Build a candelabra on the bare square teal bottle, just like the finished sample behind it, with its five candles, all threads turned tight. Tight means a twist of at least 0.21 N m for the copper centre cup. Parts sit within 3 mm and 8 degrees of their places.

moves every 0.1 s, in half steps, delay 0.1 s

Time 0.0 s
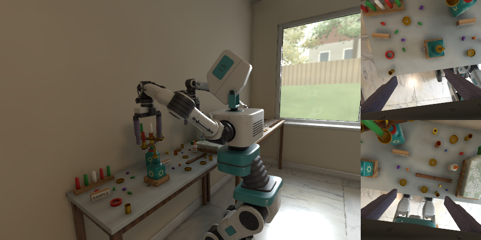C509 R517555566500600500563500578128e579502607 L458560479500600500563500578128e499511419

hold
R500496500 L500496500
R500486500e500486500 L500486500e500486500
R500472500e500470500 L500472500e500472500
R500460500e500460500 L500460500e500460500
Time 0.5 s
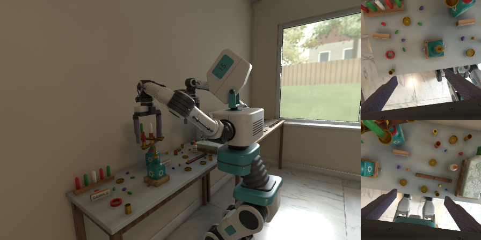C509 R517552566500600500563500578128e579500607 L458557479500600500563500578128e500510419

R500452500e499458497 L500452500e501456503
R500452500e499458497 L500452500e501456503
R500458500e500460500 L500458500e500458500
R500458500e500458500 L500458500e500458500
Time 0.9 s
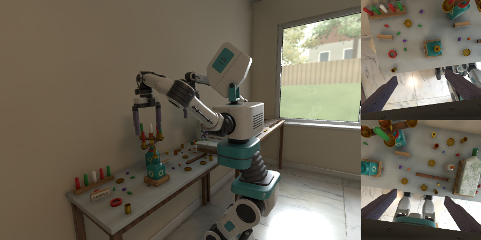C509 R517542566500600500563500578128e579491606 L458547479500600500563500578128e500501420

R500460500e500458500 L500458500e500458500
R500460500e500460500 L500460500e500460500
R500462500e500462500 L500462500e500462500
R500462500e500462500 L500464500e500462500
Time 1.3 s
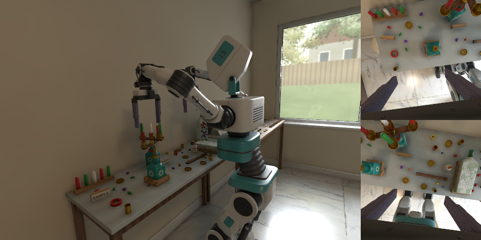C509 R517533566500600500563500578128e579482606 L458538479500600500563500578128e500491420

R500462500e500462500 L500462500e500462500
R500464500e500462500 L500462500e500462500
R500464500e500462500 L500464500e500462500
R500466500e499462502 L500466500e499464497
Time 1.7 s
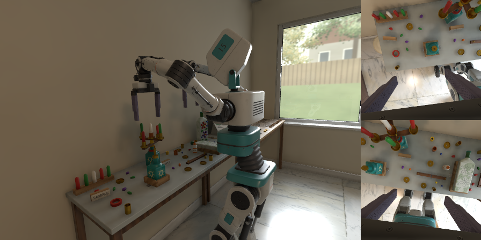C509 R517525566500600500563500578128e579474606 L458529479500600500563500578128e500483420

R500474500e500466504 L500474500e497468496
R500488500e500480504 L500488500
hold
hold
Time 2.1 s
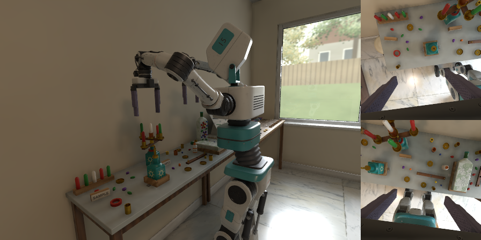C509 R518521566500600500563500578128e579467607 L458525479500600500563500578128e499477419

hold
hold
hold
B500500503
B500500508
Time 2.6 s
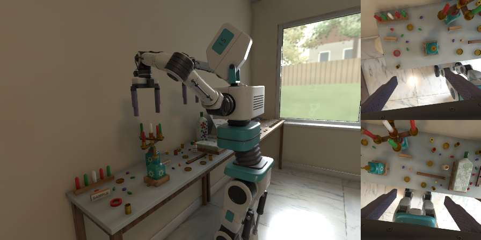C509 R517521566500600500563500578128e579467607 L458525479500600500563500578128e499477419

B500500515
B500500523
B500500530
R499500497 L499500497 B500500536
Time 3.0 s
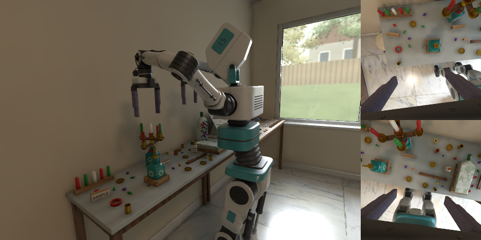C509 R514520562500600500558500581128e575467606 L460525471500600500558500581128e503477415

B500500542
L501500498 B500500548
B500500554
B500500559
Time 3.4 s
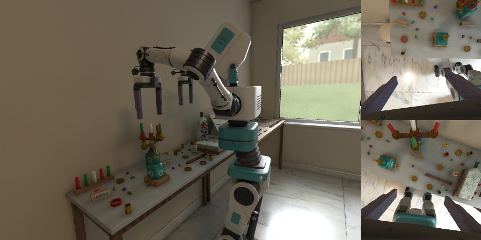C509 R508521551500600500547500588128e562467603 L466525454500600500547500588128e516477405

B500500564
B500500568
L501500498 B500500572
B500500575
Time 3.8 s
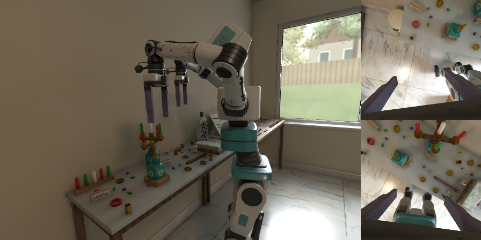C509 R501521534500600500528500596128e544467596 L479525430500600500528500596128e537477392

B500500578
B500500580
B500500582
B500500583
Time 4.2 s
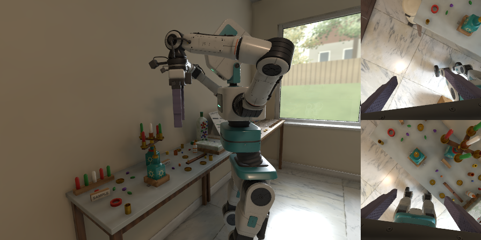C509 R497521511500600500504500600128e525467583 L501525405500600500504500600128e566477383

B500500583
B500500582
B500500581
B500500580
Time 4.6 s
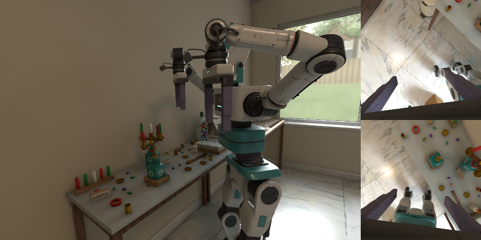C509 R499521488500600500479500598128e508467564 L530525386500600500479500598128e599477381

B500500579
B500500576
B500500572
R500500500 B500500569
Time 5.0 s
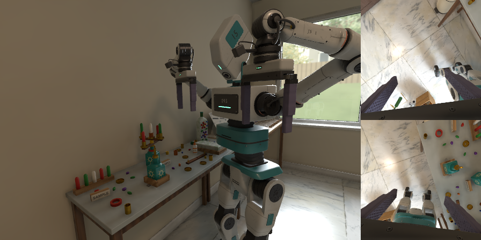C509 R507521467500600500456500590128e497467542 L561525375500600500456500590128e629477387

B500500565
B500500560
B500500554
B500500549
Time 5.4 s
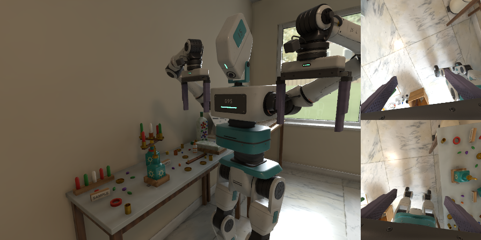C509 R517521451500600500440500580128e492467523 L587525372500600500440500580128e653477397

L497500501 B500500543
B500500537
B500500530
B500500524
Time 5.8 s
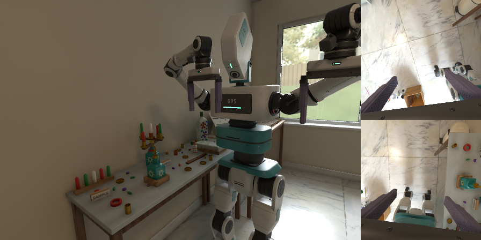C509 R524521443500600500430500572128e491467510 L604525373500600500430500572128e667477407

R497500501 B500500517
L498500499 B500500510
B502500503
B509500500
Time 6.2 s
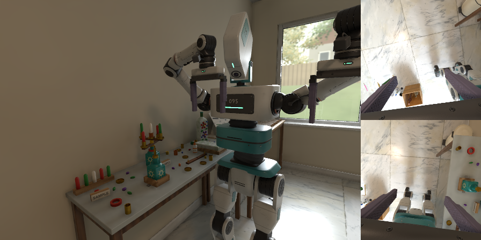C509 R527520440500600500427500568128e491467504 L610525374500600500427500568128e672477411

B522500500
B536500500
R496502495 L496502495 B548500500
B555500500
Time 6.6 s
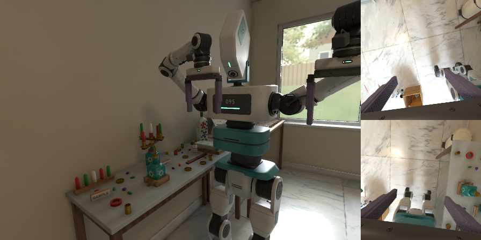C509 R519520432500600500427500569128e485467498 L602525366500600500427500568128e666477405

B559500500
B560500500
B558500500
B552500500
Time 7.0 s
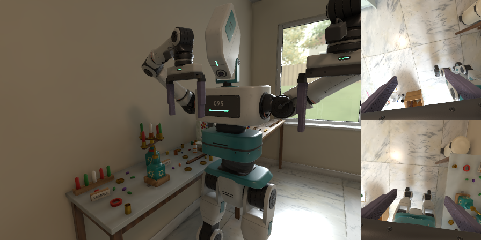C509 R501520413500600500427500569128e468467480 L584525346500600500427500568128e649477386

B542500500
B530500500
B516500500
B504500499
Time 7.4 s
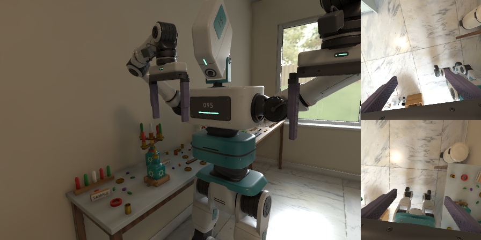C509 R489521400500600500427500569128e454467465 L572525334500600500427500568128e635477372

B499500494
B499500486
B500500477
L495502497 B500500470
